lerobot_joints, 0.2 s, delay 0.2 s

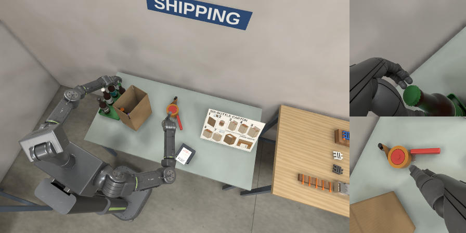R joints 34 36 -40 88 65 -62 109, 578 -124 1060, 15 93 -35, 38 -38 -84, 25, tips 46 87 63, 22 120 81, 4 129 86, -15 122 82, -34 103 72. L joints 71 29 -109 37 75 -27 42, 692 335 973, 0 0 -100, -98 -22 0, 45, tips 13 -11 105, 20 -68 105, 6 -68 106, -9 -34 55, -18 -32 50. Torso joints 931. Base. Camera 126 -495 2370, 35 19 -91, 49 -87 0
{"right_j1.pos": 34.5, "right_j2.pos": 36.0, "right_j3.pos": -39.5, "right_j4.pos": 87.6, "right_j5.pos": 65.5, "right_j6.pos": -61.6, "right_j7.pos": 108.6, "right_grip.pos": 31, "right_thumb_x.pos": 46.4, "right_thumb_y.pos": 87.0, "right_thumb_z.pos": 62.5, "right_index_x.pos": 22.3, "right_index_y.pos": 120.3, "right_index_z.pos": 81.0, "right_middle_x.pos": 3.7, "right_middle_y.pos": 128.9, "right_middle_z.pos": 85.8, "right_ring_x.pos": -15.1, "right_ring_y.pos": 121.5, "right_ring_z.pos": 82.0, "right_little_x.pos": -34.0, "right_little_y.pos": 103.3, "right_little_z.pos": 71.6, "left_j1.pos": 71.1, "left_j2.pos": 28.7, "left_j3.pos": -108.9, "left_j4.pos": 37.3, "left_j5.pos": 74.9, "left_j6.pos": -27.2, "left_j7.pos": 41.7, "left_grip.pos": 56, "left_thumb_x.pos": 12.7, "left_thumb_y.pos": -10.6, "left_thumb_z.pos": 104.6, "left_index_x.pos": 20.1, "left_index_y.pos": -68.1, "left_index_z.pos": 105.0, "left_middle_x.pos": 5.6, "left_middle_y.pos": -68.4, "left_middle_z.pos": 105.5, "left_ring_x.pos": -8.6, "left_ring_y.pos": -33.9, "left_ring_z.pos": 55.4, "left_little_x.pos": -18.1, "left_little_y.pos": -32.4, "left_little_z.pos": 49.7, "t1.pos": 931.3, "forward.pos": 0.0, "left.pos": 0.0, "turn_left.pos": 0.0}

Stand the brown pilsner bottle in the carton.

{"right_j1.pos": 34.4, "right_j2.pos": 36.0, "right_j3.pos": -39.5, "right_j4.pos": 87.7, "right_j5.pos": 65.5, "right_j6.pos": -61.6, "right_j7.pos": 108.6, "right_grip.pos": 31, "right_thumb_x.pos": 46.5, "right_thumb_y.pos": 87.0, "right_thumb_z.pos": 62.6, "right_index_x.pos": 22.2, "right_index_y.pos": 119.9, "right_index_z.pos": 81.8, "right_middle_x.pos": 3.9, "right_middle_y.pos": 128.0, "right_middle_z.pos": 86.5, "right_ring_x.pos": -15.2, "right_ring_y.pos": 121.6, "right_ring_z.pos": 81.6, "right_little_x.pos": -34.0, "right_little_y.pos": 103.3, "right_little_z.pos": 71.6, "left_j1.pos": 70.0, "left_j2.pos": 27.6, "left_j3.pos": -108.3, "left_j4.pos": 35.0, "left_j5.pos": 75.7, "left_j6.pos": -26.4, "left_j7.pos": 40.3, "left_grip.pos": 57, "left_thumb_x.pos": 12.8, "left_thumb_y.pos": -10.7, "left_thumb_z.pos": 104.6, "left_index_x.pos": 20.1, "left_index_y.pos": -67.7, "left_index_z.pos": 105.0, "left_middle_x.pos": 5.5, "left_middle_y.pos": -68.5, "left_middle_z.pos": 105.5, "left_ring_x.pos": -8.7, "left_ring_y.pos": -34.0, "left_ring_z.pos": 54.9, "left_little_x.pos": -17.8, "left_little_y.pos": -32.4, "left_little_z.pos": 49.6, "t1.pos": 931.4, "forward.pos": -0.1, "left.pos": 0.0, "turn_left.pos": 0.0}
